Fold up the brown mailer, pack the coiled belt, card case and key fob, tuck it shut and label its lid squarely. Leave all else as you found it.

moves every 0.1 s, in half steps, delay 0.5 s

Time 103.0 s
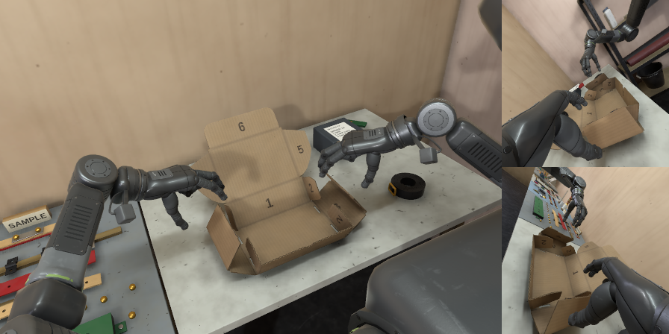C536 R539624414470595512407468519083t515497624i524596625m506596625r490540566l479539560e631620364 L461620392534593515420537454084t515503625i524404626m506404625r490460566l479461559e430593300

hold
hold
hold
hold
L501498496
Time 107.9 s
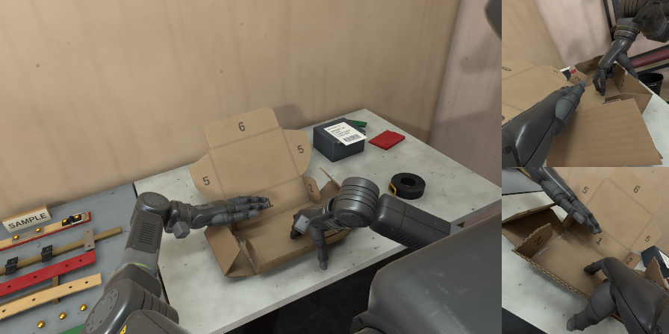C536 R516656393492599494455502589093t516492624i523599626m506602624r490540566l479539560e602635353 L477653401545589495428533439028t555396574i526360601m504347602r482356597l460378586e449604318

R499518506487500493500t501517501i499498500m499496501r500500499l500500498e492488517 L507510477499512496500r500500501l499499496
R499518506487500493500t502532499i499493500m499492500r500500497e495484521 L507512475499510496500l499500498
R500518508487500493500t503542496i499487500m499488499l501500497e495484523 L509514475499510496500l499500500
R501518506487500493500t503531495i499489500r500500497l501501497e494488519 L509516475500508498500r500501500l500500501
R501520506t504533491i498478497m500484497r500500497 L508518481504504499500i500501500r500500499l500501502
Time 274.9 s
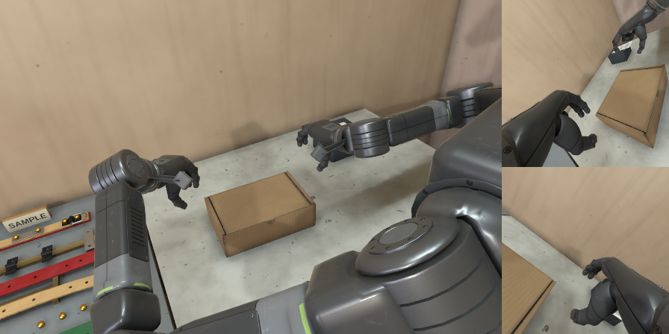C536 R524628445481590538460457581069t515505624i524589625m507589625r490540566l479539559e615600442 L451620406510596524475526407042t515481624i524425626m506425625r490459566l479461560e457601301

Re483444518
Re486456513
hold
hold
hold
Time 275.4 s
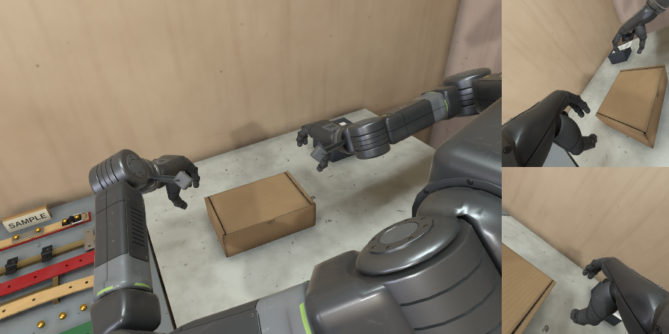C536 R524628445481590538460457581069t515505624i524589625m507589625r490540566l479539559e613592445 L451620406510596524475526407042t515481624i524425626m506425625r490459566l479461560e457601301

R538504514511500506500t500506500i500494500m499495500
R573510528521502511500t500512500i500488500m499489500e573502499
R590514535526502514500t500513500i500487500m500488500e589500496
R590512535529502513500t500512500i500489500m500488500e585502489 L504496500
R590512535529502513500t500504500i500498500m500498499e588502484
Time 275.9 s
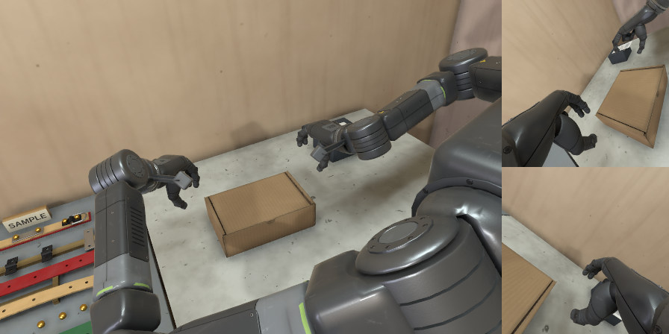C536 R524628445481590538460457581069t515505624i524589625m507589625r490540566l479539559e611584448 L451620406510596524475526407042t515481624i524425626m506425625r490459566l479461560e457601301

R587514536527502513500t501515498i499493499m500493498r500500498l500500498e587502479
R586514535527502513500t500501500i500498500m500497500r499500500l500500501e580498478
R585514537527502513500t500505499i500496500m500496500l501500500e572496476
R574518536525500513500t501516496i499490499m500490498r500500498l500500499e557496479
R558524536519500510500t500497501i500501501m500500501r500500501l500500501e535500485
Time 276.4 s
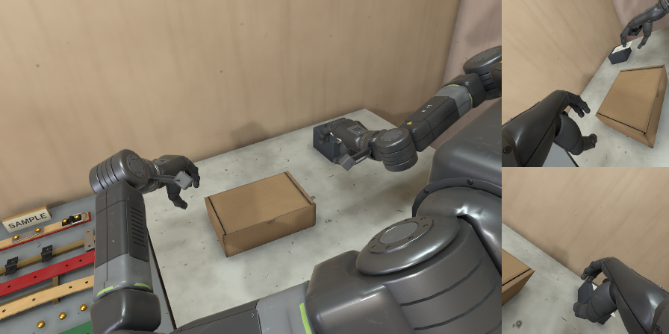C536 R540630453474581553465441573043t515518624i524575625m506577626r490540566l479539559e627584447 L451620406510596524475526407042t515481624i524425626m506425625r490459566l479461560e457601301

R529532534512500507500m500502501l500500501
R505536532i501506501
R494524519502502501500i500502500
R496508507m500501500
hold
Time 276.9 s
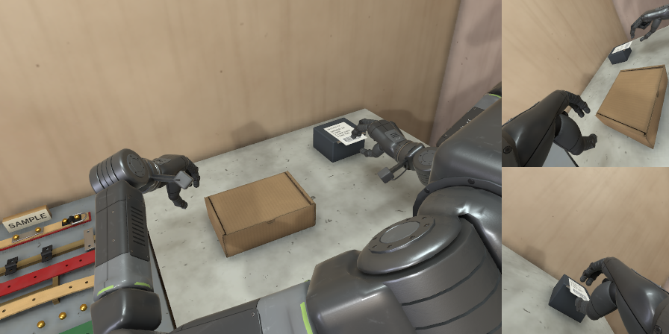C536 R561633463466562571474422556026t515528623i524569625m506570624r490540565l479539559e647584441 L452620406510596524475526407042t515481624i524425626m506425625r490459566l479461560e457601301

hold
hold
hold
hold
R499498497
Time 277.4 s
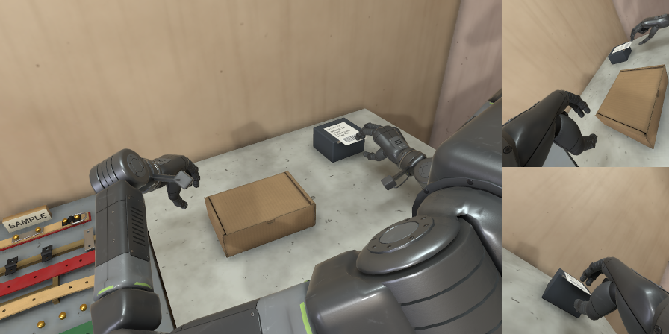C536 R564640470465557574476418552035t515522625i524572626m506572625r490540566l479539560e647586441 L451620406510596524475526407042t515481624i524425626m506425625r490459566l479461560e457601301

hold
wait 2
R493502517
R485504533
R484502534
R487500529
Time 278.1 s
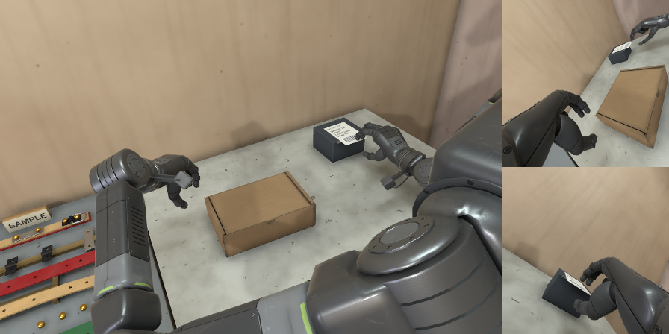C536 R564640469465557574477418552035t515521625i524572626m506572625r490540566l479539560e647586441 L451620406510596524475526407042t515481624i524425626m506425625r490459566l479461560e457601301

R488498526
R490498522
R493498512
hold
hold
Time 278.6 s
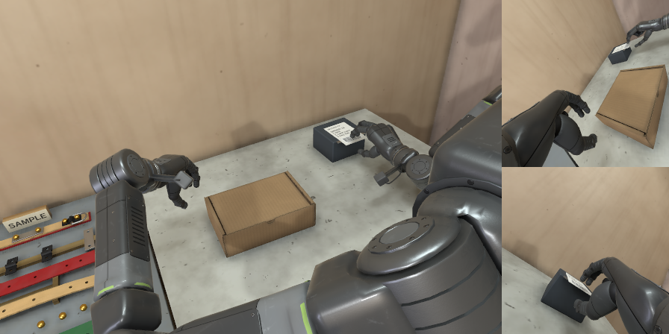C536 R562641475465557574477418552035t515521625i524572626m506572625r490540566l479539560e645586442 L451620406510596524475526407042t515481624i524425626m506425625r490459566l479461560e457601301

hold
R502496496501500498500t500506500i500494500m500495500
R505496496
R504496497t500506500i500494500m500495500
Rt500506500i500494500m500495500
Rt500505500i500494500m500495500
Rt500505500i500494500m500495500
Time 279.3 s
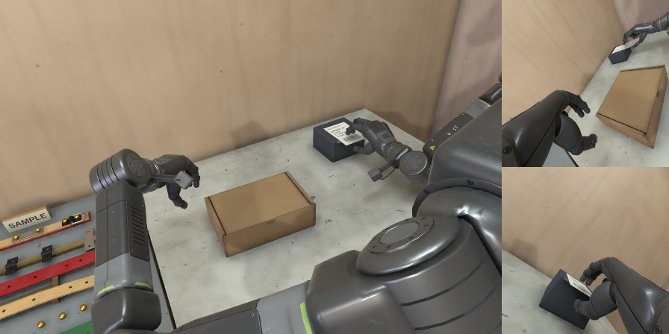C536 R560641479465557574477418552035t515521625i524572626m506572625r490540566l479539560e644586442 L451620406510596524475526407042t515481624i524425626m506425625r490459566l479461560e457601301

Rt500505500i500494500m500495500
Rt500505500i500494500m500495500
Rt500505500i500494500m500495500
Rt500506500i500493500m500494500
Rt500506500i500496500m500494500
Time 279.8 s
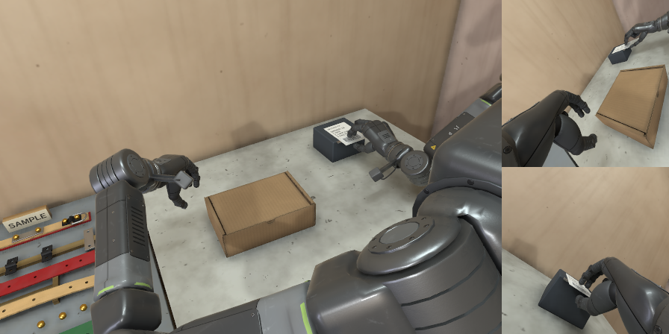C536 R560641479465557574476418552018t515530625i524562626m506564625r490540566l479539560e644586442 L451620406510596524475526407042t515481624i524425626m506425625r490459566l479461560e457601301

Rt500501500i500499499m500494500
Rt500506498i499494498m500498499r500500499l500500499
Rt501513495i498493497m500497497r500500497l500500498
Rt501519493i498492497m499495496l501500497
Rr500500497
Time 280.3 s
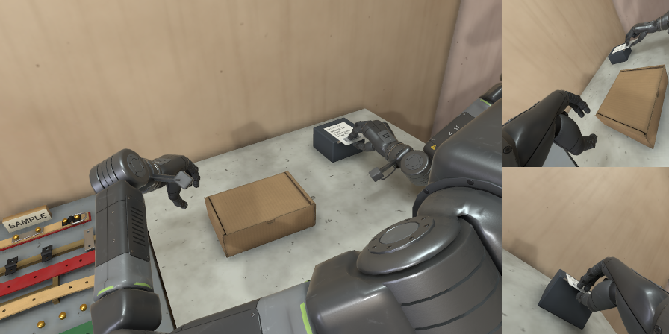C536 R560641479465557574476418552004t515536625i524555627m506556626r490540566l479539560e644586442 L451620406510596524475526407042t515481624i524425626m506425625r490459566l479461560e457601301

Rr500500497l501501497
Ri498492497r500500497
Rt502515495r500500497l501501498
R502500496r500501497l500500498
R505494491e502492501
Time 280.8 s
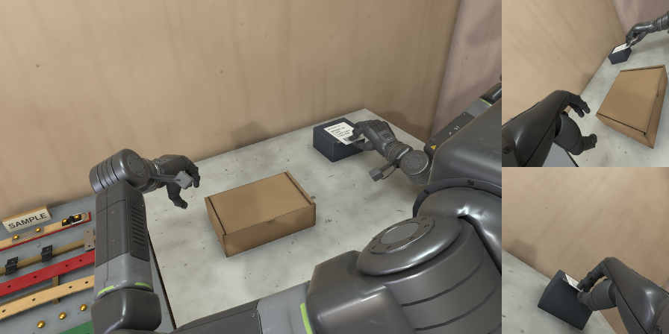C536 R560640479465557575476418552000t515538625i524552626m506554625r490540564l478539558e644586442 L452620406510596524475526407042t515481624i524425626m506425625r490459566l479461560e457601301

R506488485r500501497l500500498e506488501
R509482480
R512472474
R511462479t502512496m500494497r500501499l500501499
R507456479
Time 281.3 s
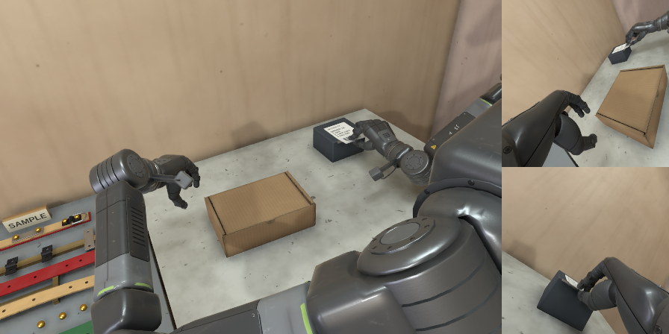C536 R560640479465556575477417551000t515540624i524552626m506553625r490540560l479540554e644586442 L452620406510596524475526407042t515481624i524425626m506425625r490459566l479461560e457601301

R505452478
R502448476t502513495i499495498r500501499l500501499
R498446474
R494444469e508480502
R490442467
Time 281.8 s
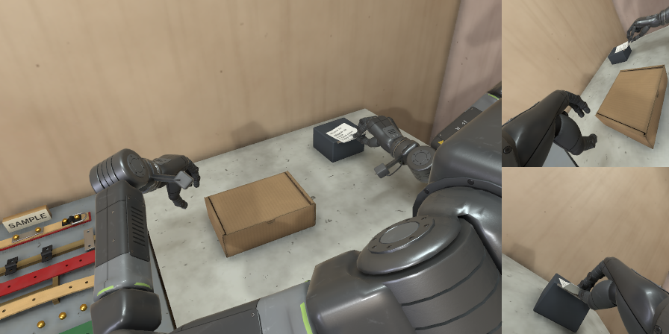C536 R562634475465557574476418552000t514541624i523549625m506554625r490541557l479540552e648583442 L452620406510596524475526407042t515481624i524425626m506425625r490459566l479461560e457601301

R491454475
R496476486
hold
hold
R500498500
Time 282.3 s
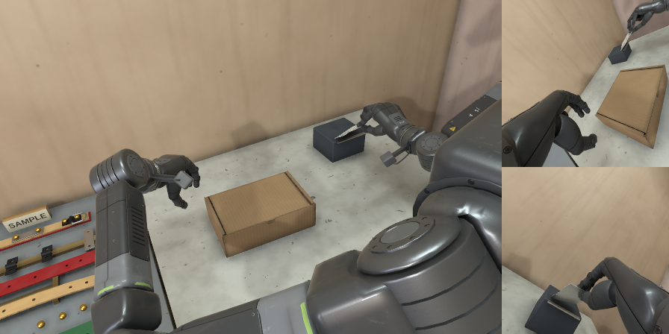C536 R562621469465557574476418552000t514540624i524549625m506554625r490543556l478542551e652578441 L452620406510596524475526407042t515481624i524425626m506425625r490459566l479461560e457601301

R494498494 L502498501499502502500i500501500
R466498475499502502500 L506502510495514504500t500496500i500503500m500502500r500500499
R434500453498504504500e407538529 L511506522494528506500t500499500i500501500m500501500r500501500
R415500443499506506500e377550529 L514508528492536507500
R412500441499508506500 L516510529491536509500
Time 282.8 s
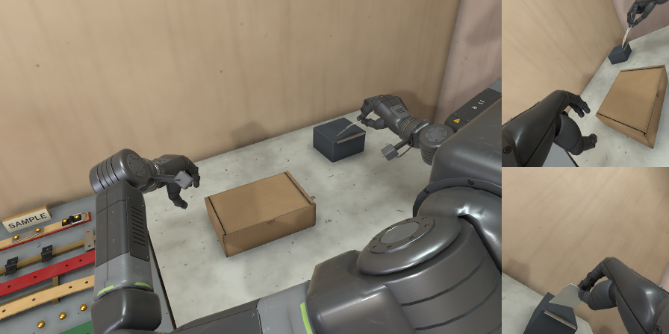C536 R561616465466557574476418552000t514540624i524549625m506554625r490543556l478542551e652577441 L452620406510596524475526407042t515481624i524425626m506425625r490459566l479461560e457601301

R414500440497508505500e383570498 L516508529490536510500
R417498439497508505500t503513495i499497498m499493496e398586479 L517506527490536510500
R418498437499508506500e406596460 L520504527493536510500
R415498438499506506500e409596446 L520506527493536510500
R416498441498506508500e413590434 L519508528491536509500
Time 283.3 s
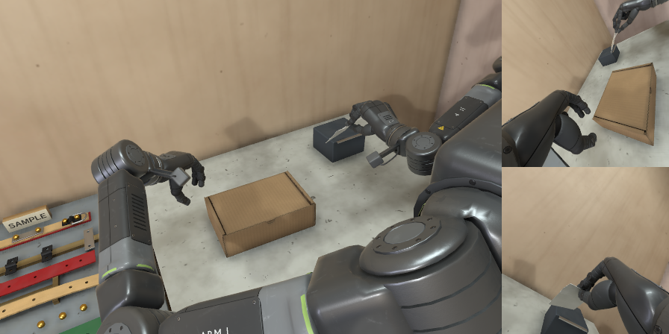C536 R550616458466557575479418553000t514540624i524549625m506554625r490543556l478542551e637583445 L454622409510598519459521411039t515480624i524427626m506426625r490460566l479461560e457600309

R416500441498508508500e414586424 L518508530491536509500
R419498440499508506500e418578412 L519506528493536510500
R417498439499506506500e421568402 L518504526493534510500
R417498439498506508500e419548406 L512502516494522506500
R417500439498506508500
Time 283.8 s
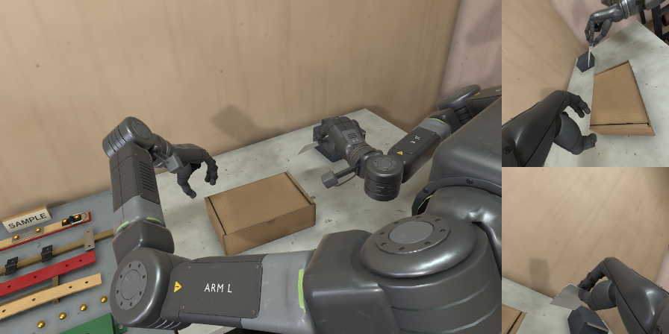C536 R528616442468557576487418556000t514540624i523549625m506553624r490543556l478542551e609605439 L457624417506599508431510428039t515480624i524426626m506426625r490460566l479461560e460594327

R415498438499506506500
R421498444499506506500e409476450
R451498464e439472478
R484496487
R503498499
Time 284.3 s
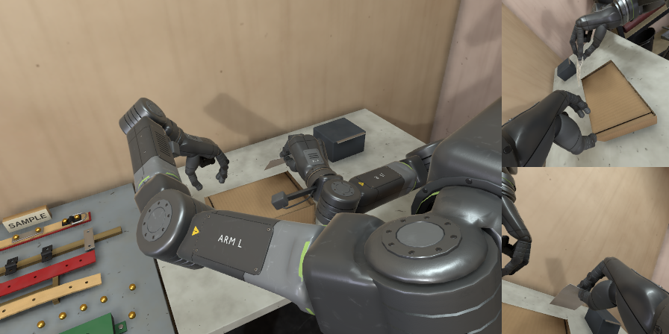C536 R506616427471557577496419559000t514540624i523549625m506553624r490543556l478542551e587623416 L461626423500600500413500451039t515480624i524426626m506426625r490460566l479461560e466586344

hold
hold
hold
hold
R504500500 L501496498
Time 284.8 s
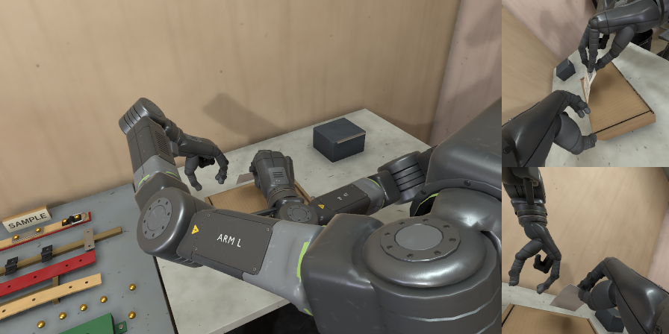C536 R490616416472557577502420559000t514540624i523549625m506553624r490543556l478542551e570620405 L461626423500600500413500451039t515480624i524426626m506426625r490460566l479461560e466586344

hold
hold
hold
R503514499500496500500
R504530497500494500500 L507498499
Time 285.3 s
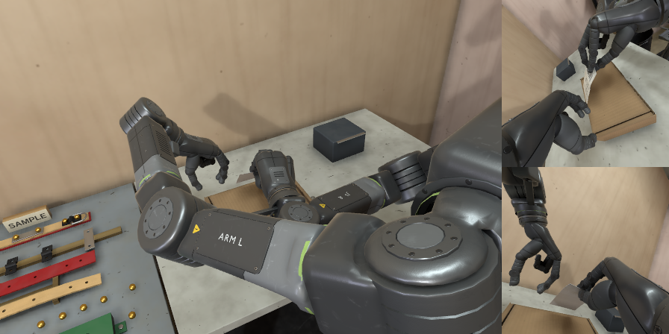C536 R490616417471557577501420560000t514540624i523549625m506553624r490543556l478542551e570621406 L461626423500600500413500451039t515480624i524426626m506426625r490460566l479461560e466586344

R507536492500494500500 L521500507
R508532486t504514495m500494497 L536502513
R510528482 L545504518
R509526484 L548504517500498500500
R508524486 L549506515
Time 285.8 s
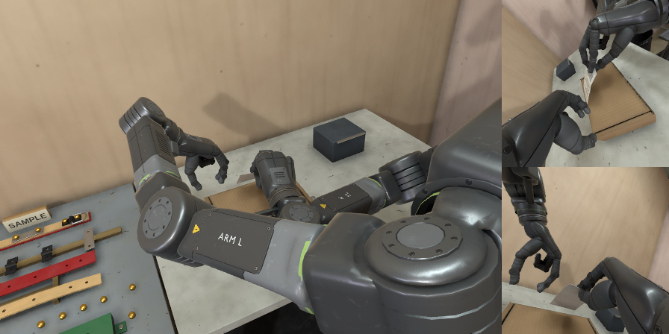C536 R490618417471557577501420560000t514540624i523549625m506553624r490543556l478542551e571621406 L461626423500600500413500451039t515480624i524426626m506426625r490460566l479461560e466586344

R507522488 L550508513
R507518488e502504496 L550510513
R507518490 L551510512
R507518492 L551510512
R507518492 L546508511
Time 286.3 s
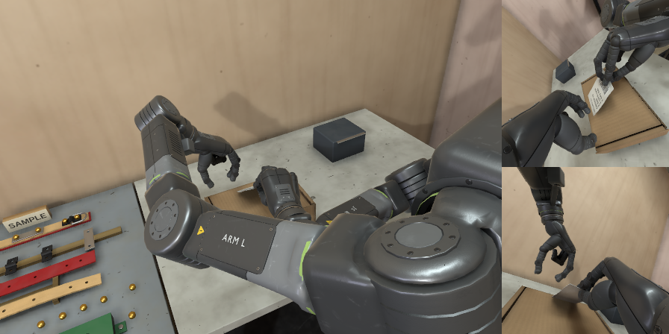C536 R492626413469557576499420560000t515540624i524549625m506553624r490543556l478542551e574625403 L469627426500600500413500450039t515480624i524426626m506426625r490460566l479461560e468588345

R504510493 L531504506
L513502500
hold
hold
hold
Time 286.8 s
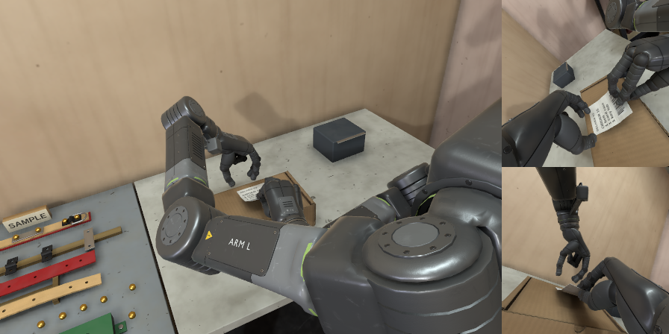C536 R493632411469557576499420560000t515540624i524549625m506553624r490543556l478542551e575627401 L481630430500600500413500450039t515480624i524426626m506426625r490460566l479461560e471593346

hold
hold
R504496500 L502496501
hold
hold
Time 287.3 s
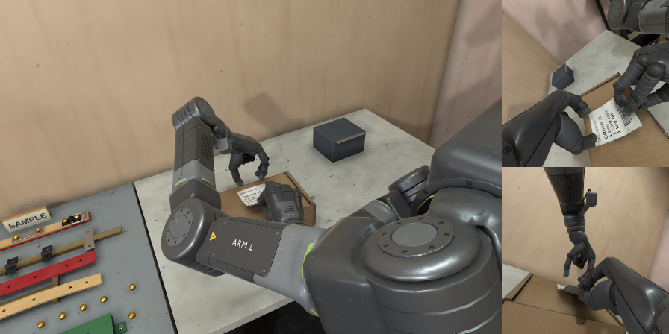C536 R493634410469557576499420560000t515540624i524549625m506553624r490543556l478542551e575627400 L485631430500600500413500450039t515480624i524426626m506426625r490460566l479461560e472594346

hold
L503514499
L504528497
L504532497499502502500
L503524499
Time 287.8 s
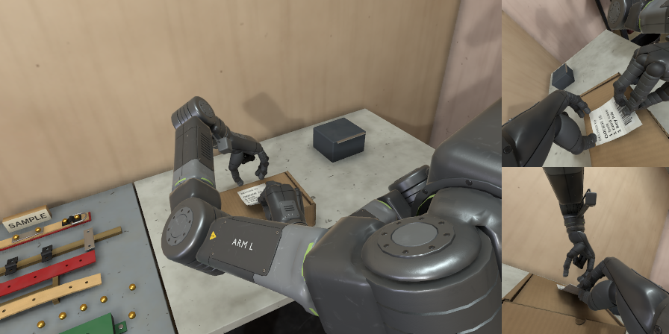C536 R493633410469557576499420560000t515540624i524549625m506553624r490543556l478542551e575627400 L485631431500600500413500450039t515480624i524426626m506426625r490460566l479461560e472594347

L503520499
L503516499
L503508499
hold
hold
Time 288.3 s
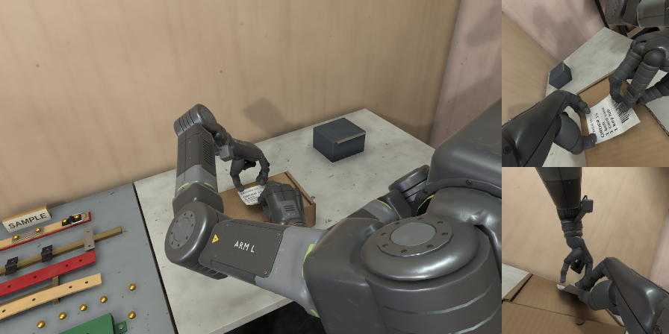C536 R493633410469557576499420560000t515540624i524549625m506553624r490543556l478542551e575627400 L485636430500600500413499451039t515480624i524426626m506426625r490460566l479461560e473596346

Rt502507498i499498500m500497499 Li500498500
Rt500499500i500501500m500499500
Ri500501500m500501500
Rt500498500i500501500m500502499 Lm501499501
Rt500498500i500502501m500503500
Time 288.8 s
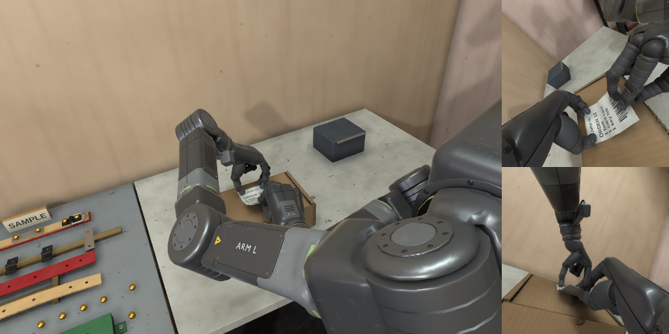C536 R493633410469557576499420560000t515540624i524549625m506553624r490543556l478542551e575627400 L485639430500600500413500451039t515480624i524427625m506426625r490460566l479461560e473597346

Rt500497500i500503501m500503500
Rt500490500i500512501m500508501r500500503l501498502
Rt501484500i500514500m500512501r500499504l500499503 Lt500501501
Rt501484500i500513499m500509501r500498507l501498506 Li499498501
Rt502488499l500500504 Lm500498502
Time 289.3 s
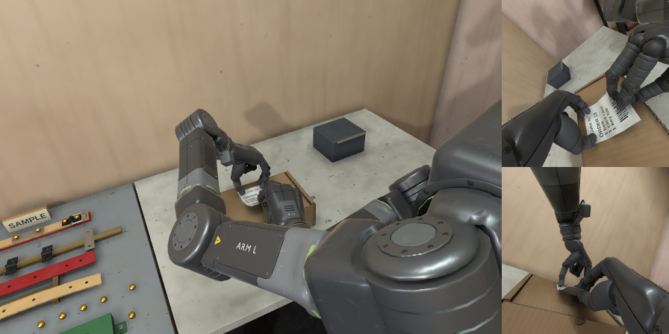C536 R493633410469557576499420560000t514539624i524551626m506555624r490543556l478542551e575627400 L485639430500600500413500451039t515480624i524427625m506426625r490460566l479461560e473597346

Ri500503499m500501500r499500503l500500502 Lt499500500
Rt503496500r500500502l500500502 Li500498500m499497501
Rt503498501r500500502 Lm499497501
Rt503500501
Rt503502500r500500502l500500501 Lm499497501
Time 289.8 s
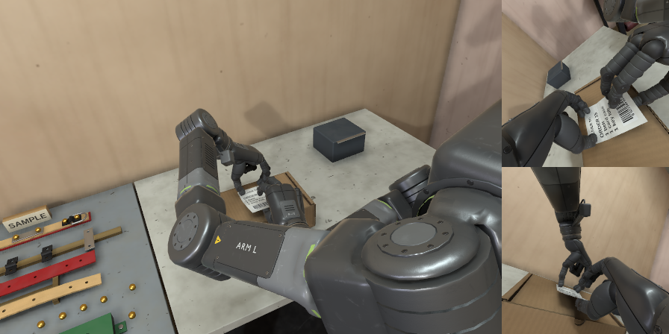C536 R493633410469557576499420560029t514523624i524566626m506567626r490541562l478540555e576627401 L485638430500600500413500451040t515481625i523426626m507427625r490460566l479461560e473597347

Rt503503500
Rt501504500 Li501500500
Rt499506500l501499501
Rt498505500 Lm500497502
hold
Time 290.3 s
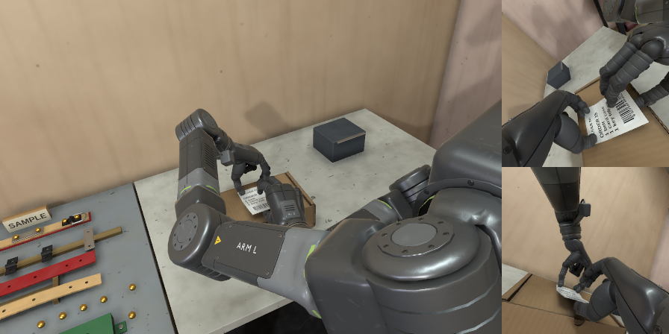C536 R493633410469557576499420559033t515519624i524567625m506567626r490541565l478540558e576627401 L485638430500600500413500451040t515481625i523425626m506427625r490460566l479461560e473597346

Li500501500
R509498484 Lm500496501
R519498456e507516470 L501506498500500500500
R528498436e513526455
R534498432e520532447
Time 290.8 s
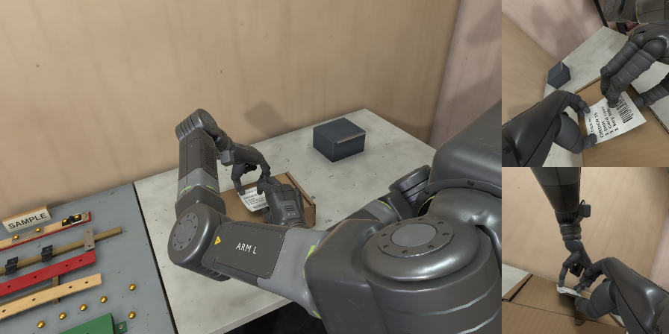C536 R493633410469557576499420560026t516526624i524567625m506567626r490541566l479539560e575627400 L485638430500600500413500451040t515481625i524425626m506426625r490460566l479461560e473597346

R549496452e538536455 L501508498
R568490484e566538474 L502508496500500500500
R584486518e592538491 Lt500501500
R591484538500500500500e609536493
R581484556496496495500e612528499 L503508499499500497500
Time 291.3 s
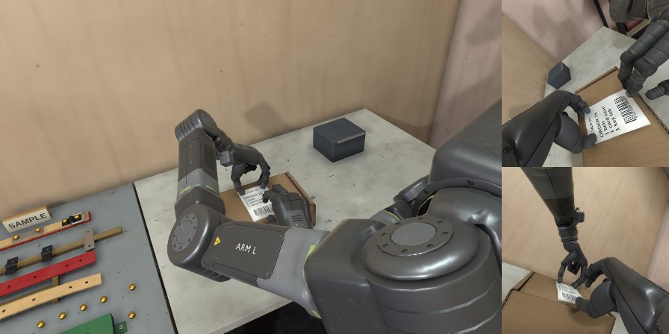C536 R497633401469557576499420560026t515526624i524568625m506567626r490541566l479539560e577630395 L485638430500600501413500451040t515480624i524426626m506426625r490460566l479461560e473597346

R558486577492488489500e594510528
R535490594488484484500e574492561 L502498496t501501500m501498501
R520492606485480481500e559476580 L502482496
R511492610484478480500e554466586 L507474483
R511490610484478480500e553458588 L516476458m500502499
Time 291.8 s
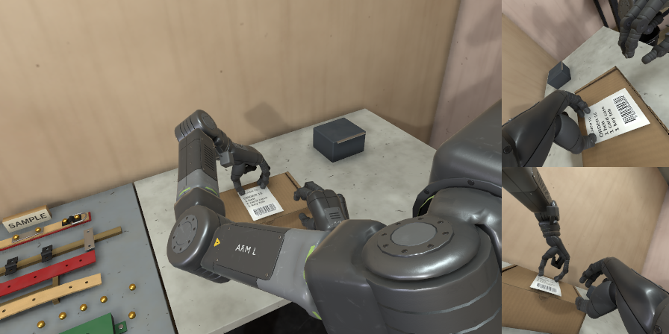C536 R516631401469558575498420560026t515526624i524568625m506567626r490541566l479539560e595639389 L485638430500600501413501451040t514480624i524426626m506425625r490460566l479461560e473597346

R513490607484478480500e550450584 L520494447
R511490606483476477500e548442583 L517508457
R510492583486482483500e538450564 L512518474
R507494542493492492500e520474531 L506526489
R501498510 L502522496
